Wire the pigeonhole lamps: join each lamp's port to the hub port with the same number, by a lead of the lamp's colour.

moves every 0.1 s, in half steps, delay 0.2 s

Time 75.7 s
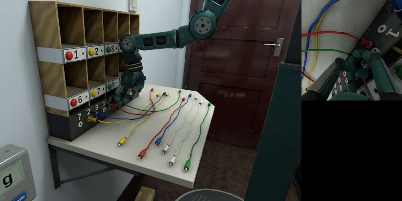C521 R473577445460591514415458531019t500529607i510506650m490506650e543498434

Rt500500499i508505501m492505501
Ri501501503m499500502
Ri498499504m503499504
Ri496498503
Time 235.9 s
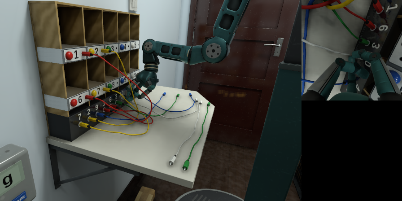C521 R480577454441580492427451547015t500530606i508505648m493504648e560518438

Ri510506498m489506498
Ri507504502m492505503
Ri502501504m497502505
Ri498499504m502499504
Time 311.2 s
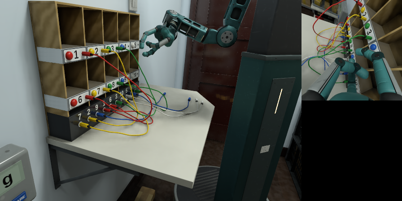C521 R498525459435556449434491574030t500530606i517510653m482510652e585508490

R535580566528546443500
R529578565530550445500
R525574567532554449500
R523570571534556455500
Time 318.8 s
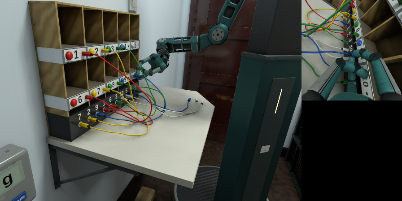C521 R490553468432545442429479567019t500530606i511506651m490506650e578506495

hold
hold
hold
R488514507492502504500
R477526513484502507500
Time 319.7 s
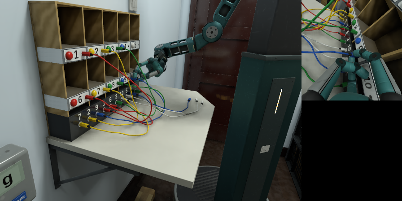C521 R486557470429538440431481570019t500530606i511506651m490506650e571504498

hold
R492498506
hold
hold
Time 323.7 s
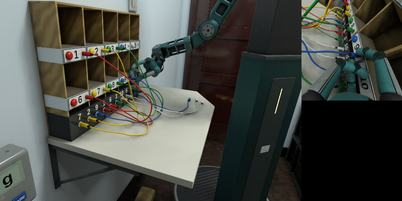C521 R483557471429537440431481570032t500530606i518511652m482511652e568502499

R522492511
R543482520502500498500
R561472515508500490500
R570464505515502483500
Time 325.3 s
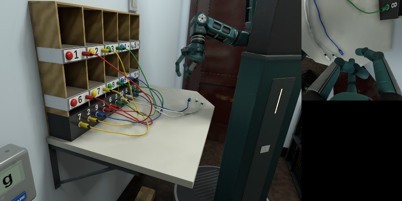C521 R543555482476594523479472594030t500530606i517510652m483510652e617508487

R558584508537544484500
R546570506530530493500
R532546503518516499500
R520524503508508500500
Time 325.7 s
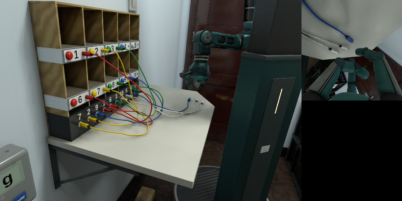C521 R558572486504586551506449586030t500530606i517510652m483510652e619508493

hold
hold
hold
hold
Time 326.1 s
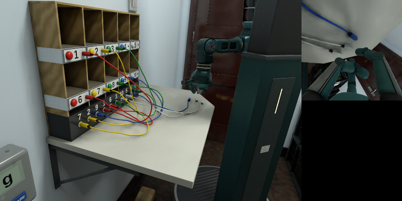C521 R561576486506583556510444582030t500530606i517510652m483510652e619508495

hold
R500498498
hold
hold
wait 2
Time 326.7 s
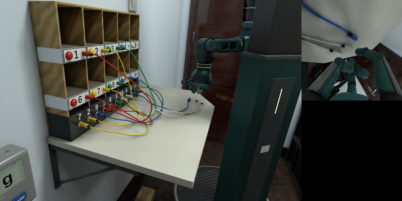C521 R561576486506583555510444582030t500530606i517510652m483510652e619508495

R500502498
R496518494496500500500
R494534490490502502500
R496540492
R498538498496500500500
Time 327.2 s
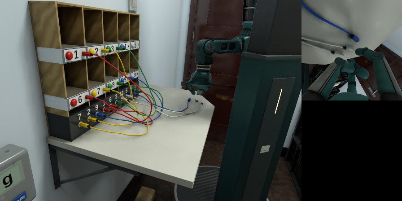C521 R560578485506584554510446584030t500530606i517510652m483510652e618508495

R500526500
R500514500
R500506500
hold
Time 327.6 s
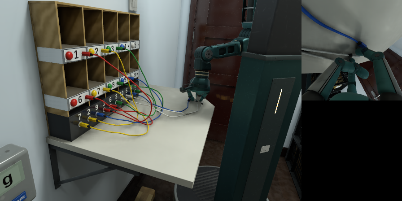C521 R560585484507586551511448585030t500530606i517510652m483510652e617508494

hold
R500500500i501500501m501500501
R500498500
Ri501501501m501499501
hold
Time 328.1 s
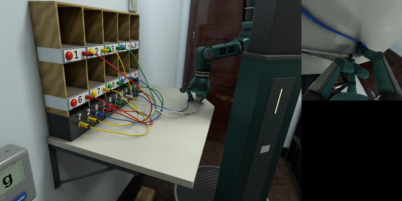C521 R560585484506586551511448585030t500530606i517510652m483510652e617508494

Ri500500499m501499499
R500500500
Ri491495500m503498499
Ri479488487m520488488
Ri478488486m521488486
Ri479488485m521488485
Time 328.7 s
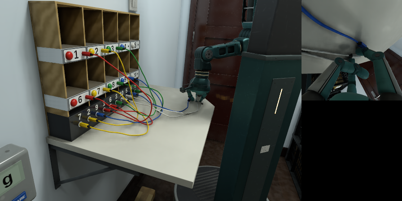C521 R560585484507586551511449585028t500530606i516509653m484509652e617508494

Ri479488485m521488485
hold
hold
hold
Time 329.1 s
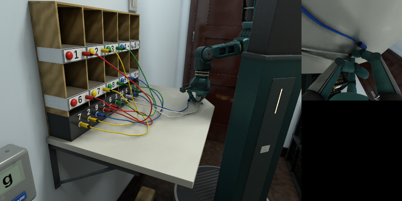C521 R560585484507586551511449585020t500530606i510506650m489506650e617508494

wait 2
R500498500
R500494500
R498478498
R494458494500492502500
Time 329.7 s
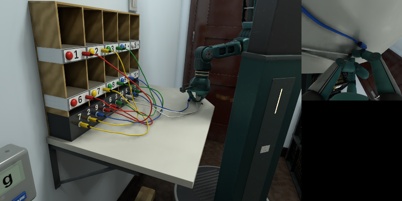C521 R560585484507586551511449585020t500530606i510506650m489506650e617508494

R483440477502468504500
R467432465506442506500
R453434468511428513500
R443440480515426517500
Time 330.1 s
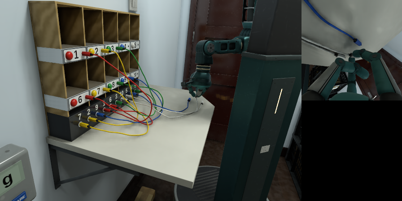C521 R558577482500586552503449586020t500530606i510506650m489506650e618508495

R434444493519426517500
R422446505519428519500
R407450518513428519500
R399456526503432514500
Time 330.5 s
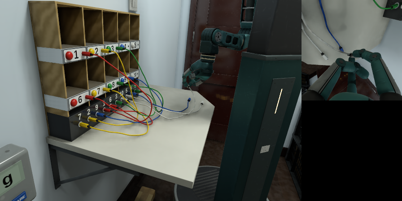C521 R545563477462578550465438570020t500530606i510506650m489506650e616508497

R403474528484448505500
R409492528468464501500
R413500532458472498500
R410504536446474500500
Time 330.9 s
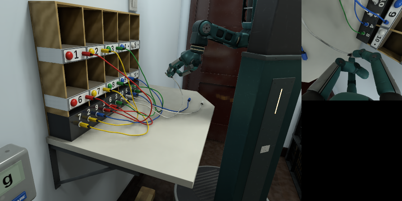C521 R524554481436572525443433548020t500530606i510506650m489506650e614509491

R412502538438474503500
R430498535446480506500
R457494524462488506500
R481496511482496503500
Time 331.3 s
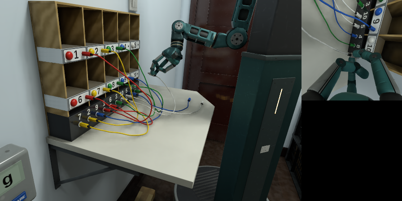C521 R504554487435573482432454557019t500530606i510506650m489506650e593510490

hold
hold
R500500498
hold
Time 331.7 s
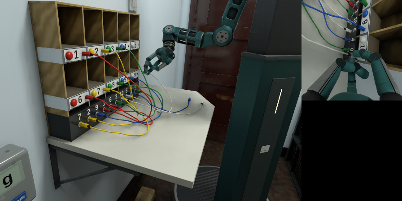C521 R498553490434567465430463561020t500530606i510506650m489506650e585508495

hold
hold
R500500500
hold
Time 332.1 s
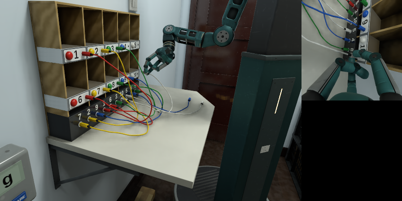C521 R498554490434567466430463561019t500530606i510506650m489506650e585508495

hold
R488514509482494507500
R477524517467490515500
R479516517476494511500
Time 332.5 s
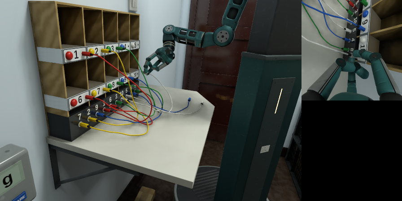C521 R498554490434567466430463561019t500530606i510506650m489506650e585508495

R484504509
R488498505
R488496507
R488494507
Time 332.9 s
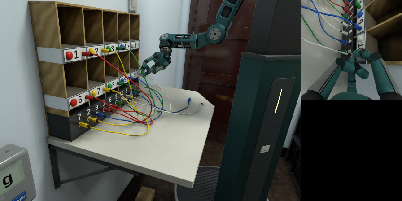C521 R494557493432556453430468564019t500530606i510506650m489506650e578506500

R488496507
R490498506500500502500
hold
hold
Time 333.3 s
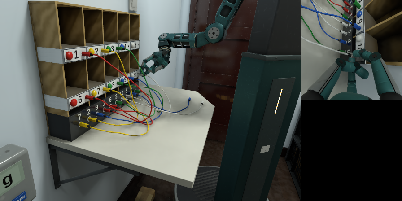C521 R493556493432556452429469563019t500530606i510506650m489506650e576505501

R490496508
R488498507
R486496509
R484496509
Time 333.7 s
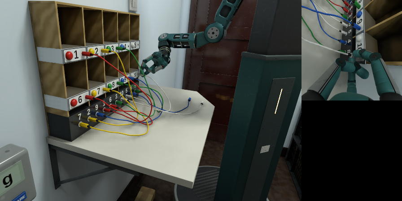C521 R493556493432556452429469563020t500530606i510506650m489506650e576505501

R484496509
R484498509
hold
hold
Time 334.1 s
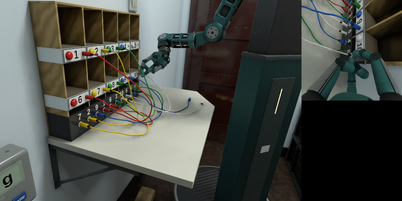C521 R493556493433556452429469563019t500530606i510506650m489506650e575505502

Ri496498496m504498496
Ri510506498m490506498
hold
Ri510506498m490506498
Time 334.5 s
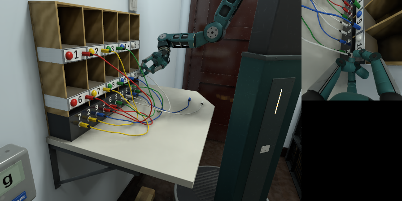C521 R492556493432556452429468563020t500530606i511506650m489506649e575505502

Ri505503502m495503502
Ri500500504m500500505
Ri498499504m509495503
Ri497498502m511494502
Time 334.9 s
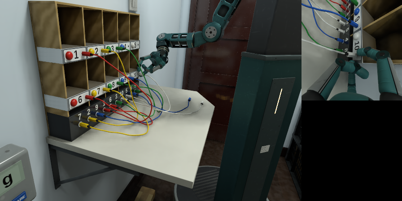C521 R491556495432556452430468563035t500530606i521512649m480512648e574504502

Rm507496501
Rm499501501
Ri499499501m494504501
Rm492505500
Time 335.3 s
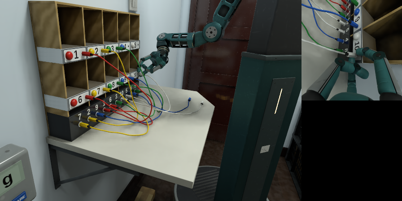C521 R491556495432556453430468563027t500530606i518510652m488507652e574504502

Rm496502500
Rm499500500
Rm501499500
hold
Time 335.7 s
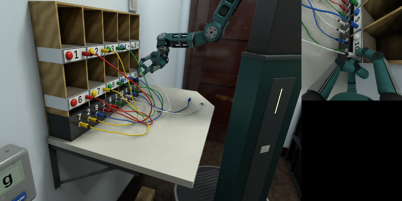C521 R491556494432556453430468563031t500530606i517510653m481511652e574504502

R502498500
hold
hold
hold
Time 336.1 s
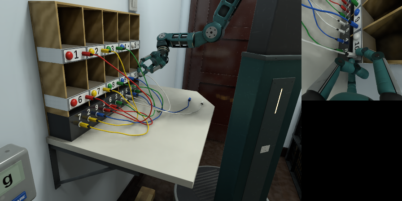C521 R491556494432556453430468563030t500530606i517510653m482510652e575504502

R510504494500502498500
R520506489498502496500
R527504485498502496500
R525502487498504498500
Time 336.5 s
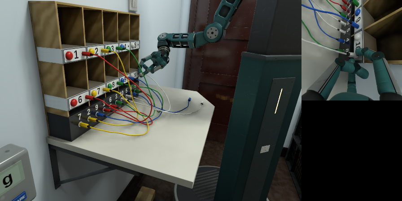C521 R493557494432556453430469564030t500530606i517510653m483510652e576505501

R514502491
hold
hold
hold
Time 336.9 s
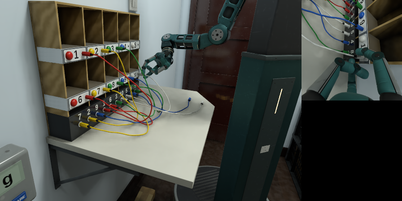C521 R497557491432557454431470566030t500530606i517510653m483510652e580507499

Ri492495500m509495500
Ri478488487m521488488
Ri478488486m521488486
Ri479488485m519489486
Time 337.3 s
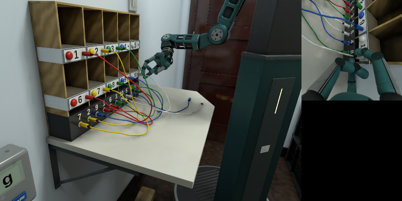C521 R496557491432557454431470566025t500530606i514508653m486508652e580507499

Ri480488484m520488484
hold
hold
hold
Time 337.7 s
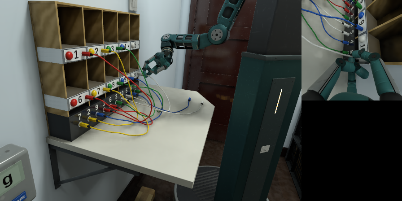C521 R496557491432557454431470566016t500530606i508505649m492505649e580507499

hold
R498500500
R494498502
R490496506
R486494509
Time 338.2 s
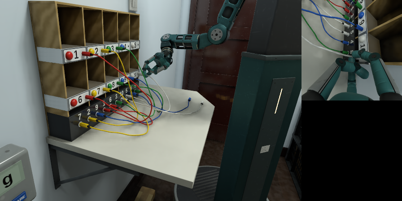C521 R496557491432557454431470566016t500530606i508505649m492505648e580507499

R481494511
R478494509
R476496509
R474498509
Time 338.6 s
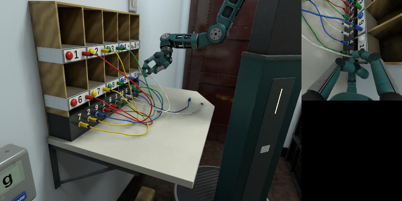C521 R495556492433557453430471565016t500530606i508505648m492505648e578506500

R473500513
R473500517502502502500
R471498521
R469496525
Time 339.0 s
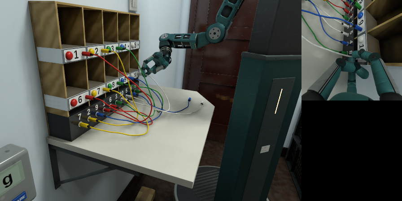C521 R495557492433557452429472565016t500530606i508504648m492505648e577505500

hold
hold
R467496523
R467496523
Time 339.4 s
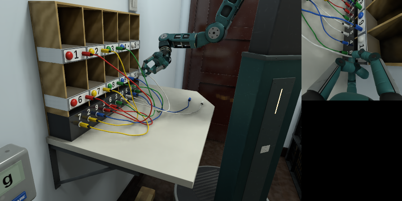C521 R495557492434557452429472564016t500530606i508504648m492505648e576505501

hold
hold
R467494521
R465494521
R465496519
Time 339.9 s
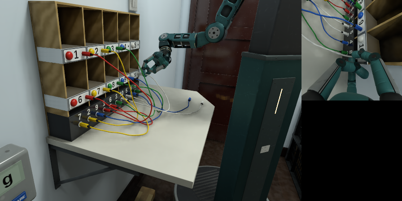C521 R495556492434557452429472564015t500530606i508504648m492505648e576505501

R465498517
R478500511
R492500504
R498502500
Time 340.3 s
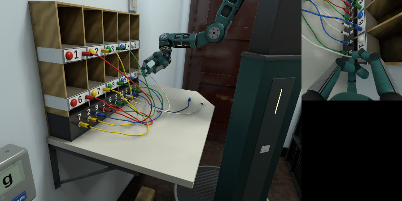C521 R495556492434557452429472565016t500530606i508504648m492505648e576505501

R502504496
hold
R502500498
hold
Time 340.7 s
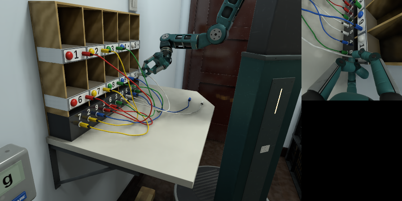C521 R495557492432557454431470566016t500530606i508505648m492505648e579506499

R502500498
Ri497498496m504498496
Ri510506499m490506499
Ri510506498
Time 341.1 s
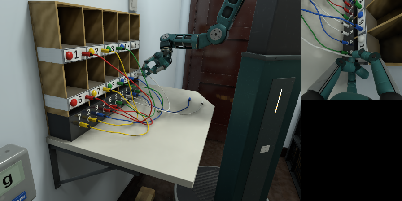C521 R495557491432557454431470566016t500530606i508505648m492505648e579506499

Ri510506498m490506498
Ri507504502m493504502
Ri502501504m498501504
Ri498499504m503499504
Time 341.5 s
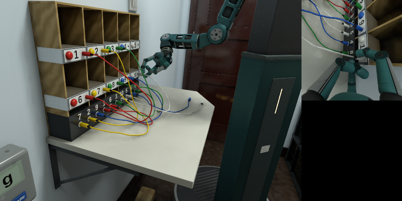C521 R495557491432557454430470565031t500530606i518510646m482510646e579506499

Ri497498504m503498504
hold
hold
hold
